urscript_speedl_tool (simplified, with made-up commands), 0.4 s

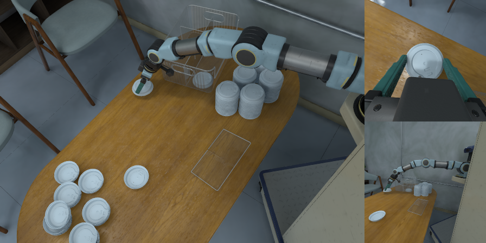R -268 1033 859, -45 88 13, 28 0 96, 77. Camera 1096, -7 84 53, 100 9 0

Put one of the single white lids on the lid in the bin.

speedl(in_tool([0.033, 0.020, -0.136, 0.03, -0.02, -0.07]), a=5)
rq_move(13)
